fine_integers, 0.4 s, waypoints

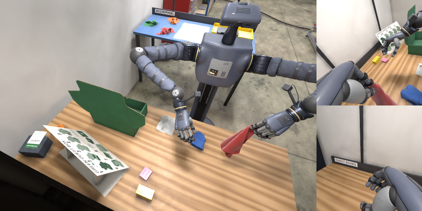R 579 -69 280, 15 60 -79, 98 0 18, 35, tips 15 22 124, 21 72 125, 4 72 125, -13 72 122, -27 75 109. L 513 178 371, -9 -34 -94, -75 64 -16, 0, tips 15 -42 124, 23 -52 126, 4 -47 126, -13 -47 121, -28 -49 109. Base. Camera 1003 -134 962, -62 -18 -76, -30 95 2
57863,-6891,28017,-18537,-19629,-8090,3548,1465,2155,12408,2084,7185,12548,374,7220,12543,-1298,7196,12157,-2728,7469,10903,51348,17767,37106,11841,-26353,4085,0,1489,-4152,12426,2252,-5196,12618,410,-4738,12555,-1265,-4655,12141,-2787,-4900,10906,0,0,0

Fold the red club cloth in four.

57236,-6564,26517,-17386,-19662,-8156,3595,1455,2167,12408,2089,7211,12558,371,7226,12539,-1284,7135,12250,-2719,7467,10905,51539,17827,37306,10759,-29164,3995,0,1673,-5542,11912,2055,-4165,12253,453,-4313,12336,-1265,-4649,12142,-2772,-4972,10903,10,-4,6
